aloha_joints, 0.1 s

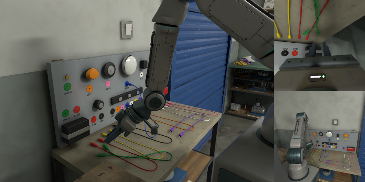R joints -25 45 -5 126 -27 -38 11, 542 243 82, 53 47 -71, -65 76 0, 23. Torso joints 566. Base. Camera 8 620 453, 69 -66 -29, -69 -72 0
[-0.445, 0.785, -0.090, 2.195, -0.472, -0.662, 0.192, 0.21, 0.566, 0.000, 0.000, 0.000]

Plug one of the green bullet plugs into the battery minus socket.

[-0.447, 0.811, -0.089, 2.173, -0.464, -0.664, 0.190, 0.21, 0.566, 0.000, 0.000, 0.000]
